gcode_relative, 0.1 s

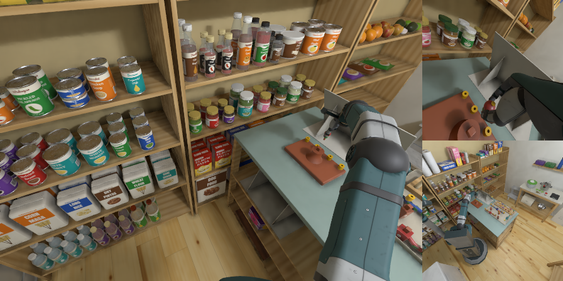R 802 -179 173, 5 16 -99, 88 -47 -3, 12, tips 15 28 124, 15 65 125, 6 45 64. Base. Head 13 44. Camera 19 192 782, 70 17 -70, 23 -97 0

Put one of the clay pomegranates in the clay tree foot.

G91 G1 X4.3 Y-0.2 Z-12.4 A0.0 B0.0 C0.0 S0.0
